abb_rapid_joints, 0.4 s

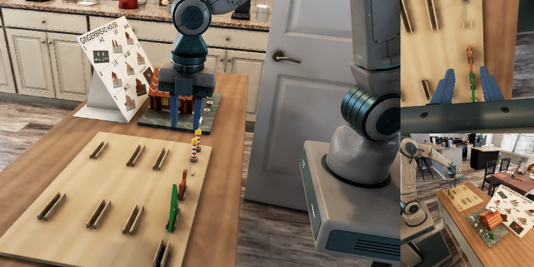R joints -19 13 -3 111 0 55 106, 478 119 186, 1 0 -100, -100 1 -1, 37. Torso joints 525. Base. Camera 363 773 513, 11 -88 -47, -99 -15 6
MoveAbsJ [-18.5,13.2,-2.9,111.4,0.4,55.1,105.9], vmax, fine, tool0;
g_MoveTo 36.5;
Set_torso [525.2];
Set_base [0.0,0.0,0.0];

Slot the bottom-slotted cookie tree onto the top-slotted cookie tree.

MoveAbsJ [-27.2,18.7,0.4,106.6,-0.3,54.4,118.2], vmax, fine, tool0;
